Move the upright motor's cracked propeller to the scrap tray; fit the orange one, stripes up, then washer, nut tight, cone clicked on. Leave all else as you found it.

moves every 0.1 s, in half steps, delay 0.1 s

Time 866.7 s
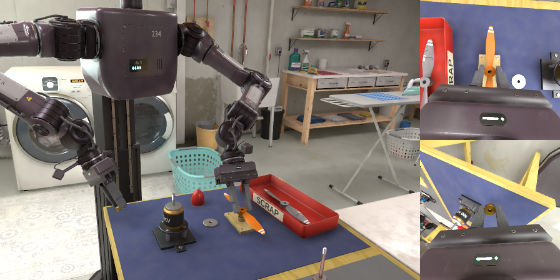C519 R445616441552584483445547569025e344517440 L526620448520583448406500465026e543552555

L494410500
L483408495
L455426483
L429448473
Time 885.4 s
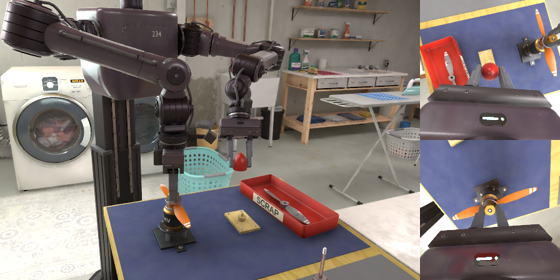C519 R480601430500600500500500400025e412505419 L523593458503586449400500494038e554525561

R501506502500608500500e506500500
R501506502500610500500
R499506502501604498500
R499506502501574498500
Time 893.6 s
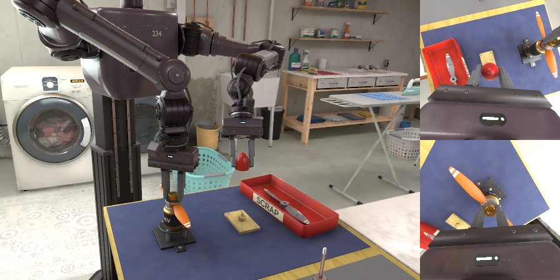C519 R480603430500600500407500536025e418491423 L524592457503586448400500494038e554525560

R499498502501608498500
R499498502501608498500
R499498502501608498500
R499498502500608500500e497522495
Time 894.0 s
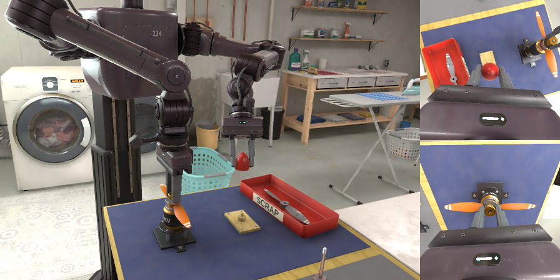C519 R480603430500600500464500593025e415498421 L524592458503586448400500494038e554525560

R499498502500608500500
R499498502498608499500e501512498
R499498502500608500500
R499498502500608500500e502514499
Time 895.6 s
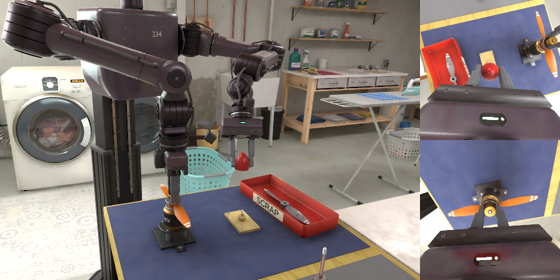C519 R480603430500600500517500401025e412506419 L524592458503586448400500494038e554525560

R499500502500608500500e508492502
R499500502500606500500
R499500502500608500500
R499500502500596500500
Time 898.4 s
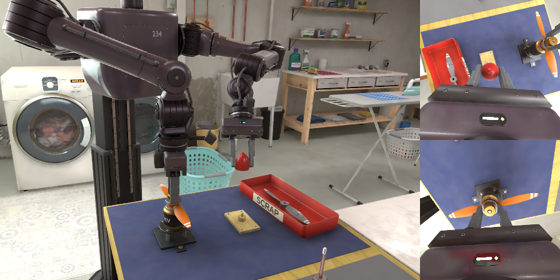C519 R480603430500600500532500405034e413502420 L524592458503586448400500494038e554525560

R498498501500392500500
R498498501500392500500
R498496501500392500500e514474508
R498498501500392500500
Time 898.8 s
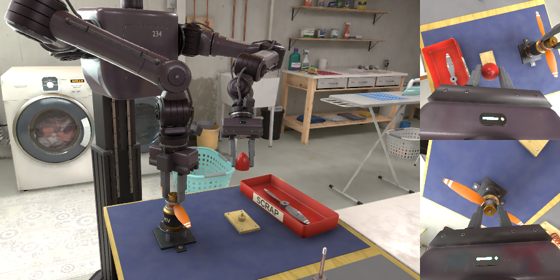C519 R480603430500600500591500460034e414499421 L524592458503586448400500494038e554525560

R499498502500392500500
R499498502501392498500e507492504
R498498501501392498500
R498498501498392499500e506500502
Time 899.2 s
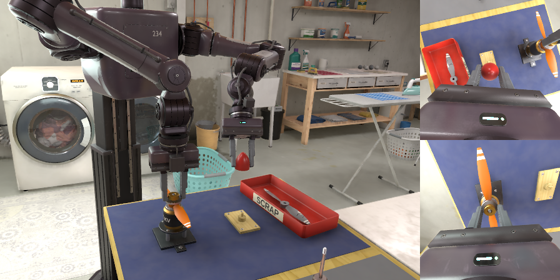C519 R480603430500600500591500541034e416494422 L524592458503586448400500494038e554525560

R498498501498392499500e502506499
R498498501500392500500e502508499
R500498500500392500500
R498498501500392500500e506500502
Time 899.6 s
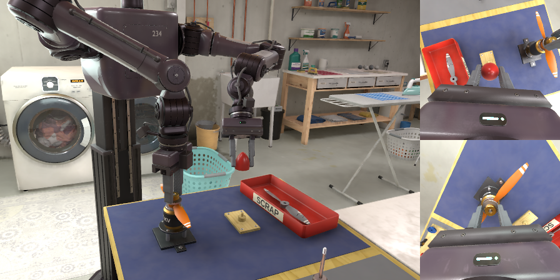C519 R480602430500600500531500595034e416494422 L524592458503586448400500494038e554524560

R498498501500392500500e502506499
R498500501500392500500e502506499
R498498501500392500500e506502502
R498498501500392500500e506500502
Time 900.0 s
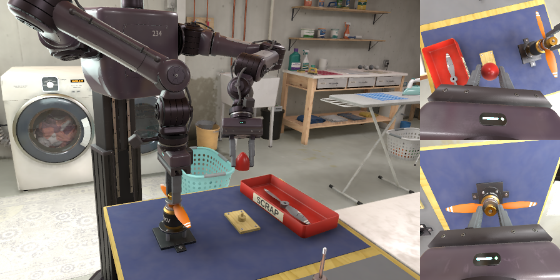C519 R480602430500600500450500587034e416494422 L524592458503586448400500494038e554524560

R499498502500392500500e504506499
R499498502500392500500
R498498501500392500500
R498498501500396500500
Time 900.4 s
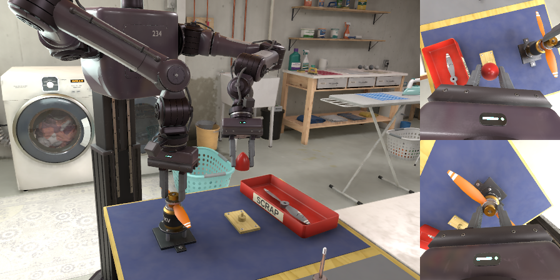C519 R480602430500600500402500522034e416493422 L524592458503586448400500494038e554524560

R499498502500418500500e519476514
R501498504500438500500e545436540
R498498501498460499500e552428551
R496496499498484499500
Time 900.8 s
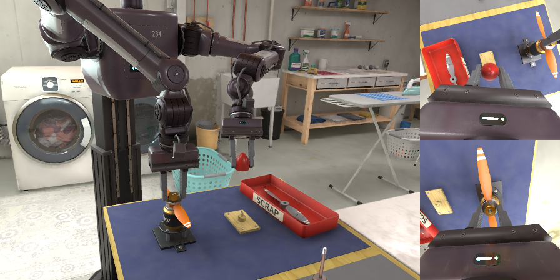C519 R480602430500600500407500464034e421484427 L524592457503586448400500494038e554525560

hold
hold
hold
hold
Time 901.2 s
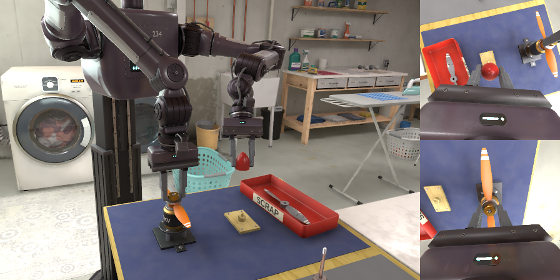C519 R480602430500600500408500461034e424480431 L524592458503586448400500494038e554525560

R499498502500500500466
hold
hold
hold
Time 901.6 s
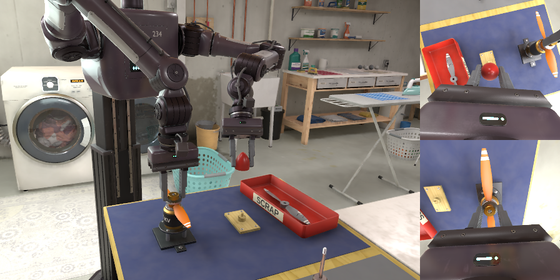C519 R480602430500600500408500461030e424480431 L524592458503586448400500494038e554525560

hold
hold
R496500501500506500500
R496500501500532500500e495518488
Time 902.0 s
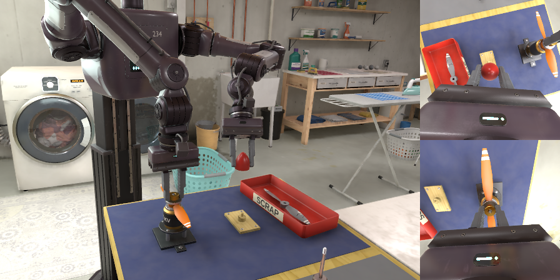C519 R480602430500600500408500461025e424480431 L524592458503586448400500494038e554525560

R498500501500560500500e476546468
R498500501500584500500e466568459
R498500501500600500500e469572464
R498500501500608500500
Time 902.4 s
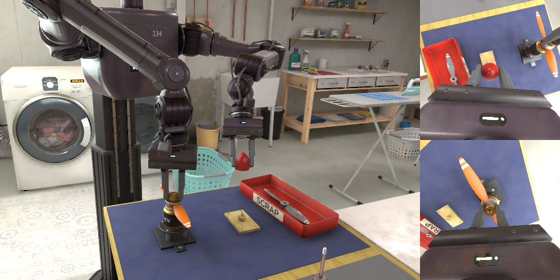C519 R480602430500600500401500512025e419488425 L524592458503586448400500494038e554524560

R498500501501610498500
R498500501501608498500
R500500500500608500500
R500500500500608500500
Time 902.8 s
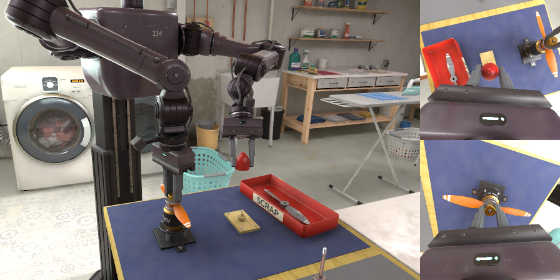C519 R479602430500600500442500582025e414497421 L524592458503586448400500494038e554524560

R500500500501608498500
R500500500501608498500e497516497
R501500498500608500500
R501500498500608500500
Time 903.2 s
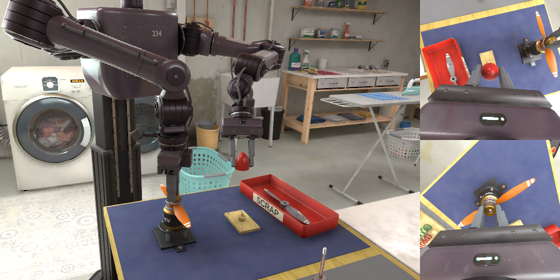C519 R479602430500600500522500598025e413502420 L524592458503586448400500494038e554524560

R501500498498608499500
R499500498498608499500e499516498
R499500496498610499500e506494502
R499500496498610499500
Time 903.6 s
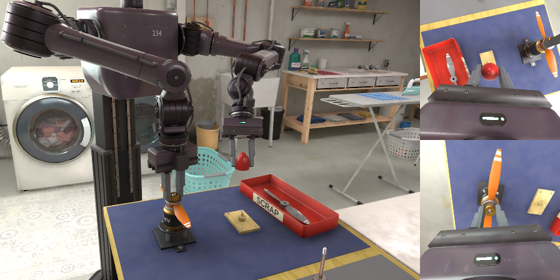C519 R480602431500600501587500550025e412506419 L524592458503586448400500494038e554524560

R499500496498608499500e504504501
R497500495498608499500e506494502
R497500495498608499500
R497500495500608500500e504500501
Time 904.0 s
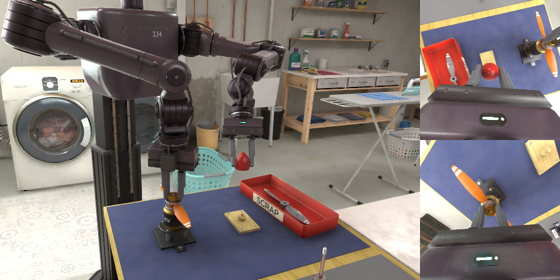C519 R480602431500600500595500469025e412505419 L524592458503586448400500494038e554525560

R497500497500608500500
R495500496498608501500e504506499
R495500496499608502500e504502499
R495500496499608502500e512490503
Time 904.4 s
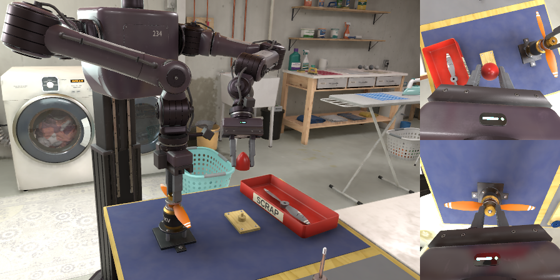C519 R480602430500600500541500409025e411507419 L525592458503586448400500494038e554524560

R495500496499608502500
R494500498500608500500e506504502
R494500498500608500500e506494502
R494500498500608500500
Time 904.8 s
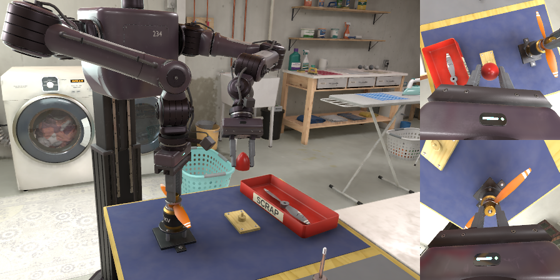C519 R480602430500600500460500409025e411506419 L525592458503586448400500494038e554525560

R494500498500600500500
R496500501500570500500e506510502
R496500501500538500500
R496500501500526500500
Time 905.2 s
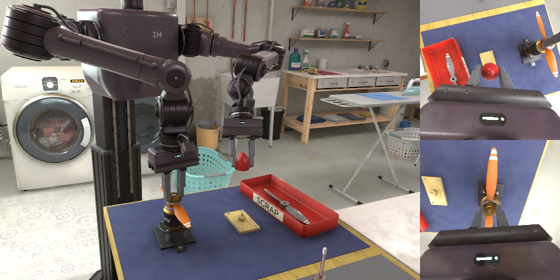C519 R480602430500600500413500450025e411508419 L524592458503586448400500494038e554525560

R498500501500524500500e501522498
R499500504500522500500e494568498 Le499498498
R496500501500516500500e494576500
hold
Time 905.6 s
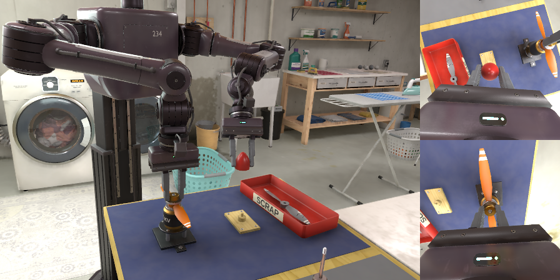C519 R480602430500600500406500466025e410515418 L524592458503586448400500494038e554525560

R496500501500502500500
hold
R496500501500498500510
R496500501500498500509
hold
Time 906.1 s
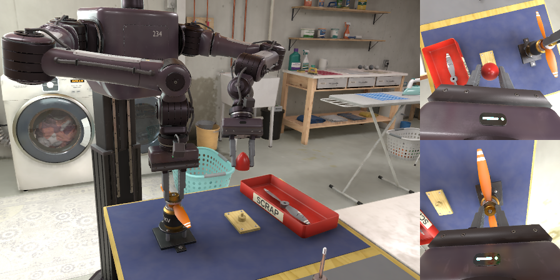C519 R480602430500600500405500468025e409519419 L524592458503586448400500494038e554525561

hold
hold
hold
hold
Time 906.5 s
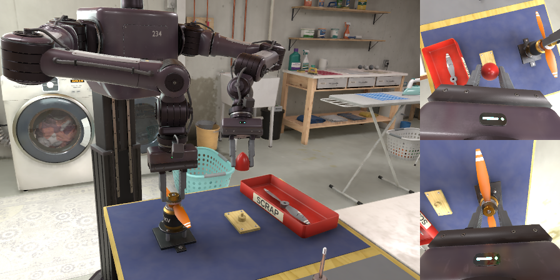C519 R479603430500600500405500468034e409519418 L524592458503586448400500494038e554525560

R501498504500482500500e508488500
R501498502500454500500e513464500
R501498502500426500500e518436501
R499498502500406500500e523428507
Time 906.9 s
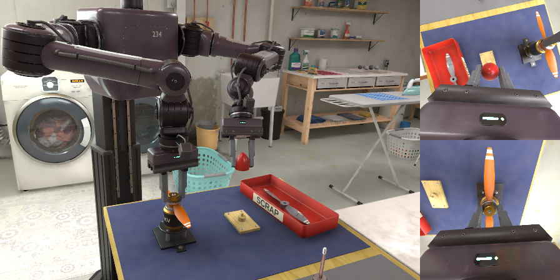C519 R480603430500600500416500446034e410516418 L524592458503586448400500494038e554525560

R498496501500396500500
R496498501500392500500e513474506
R498498501500392500500
R499498502500392500500
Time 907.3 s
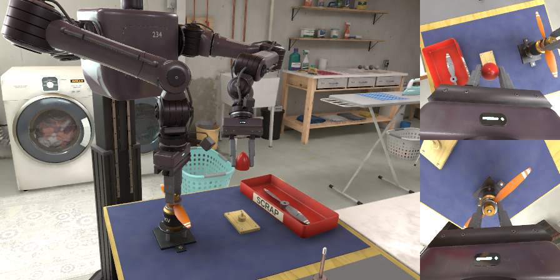C519 R480602430500600500481500402034e412504419 L524592458503586448400500494038e554525560

R499498502500392500500
R499498502498392499500
R499498502500392500500
R498498501500392500500
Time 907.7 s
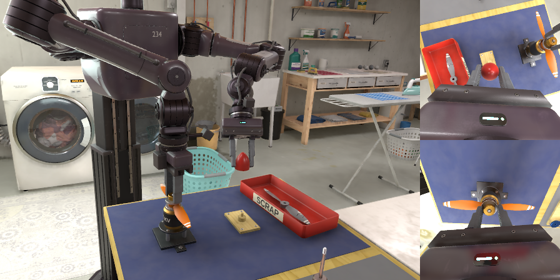C519 R480602430500600500560500420034e414500420 L524592458503586448400500494038e554525560

R498498501500392500500e513480506
R499498502500392500500
R499498502500392500500e514478508
R498500501500392500500e509492505
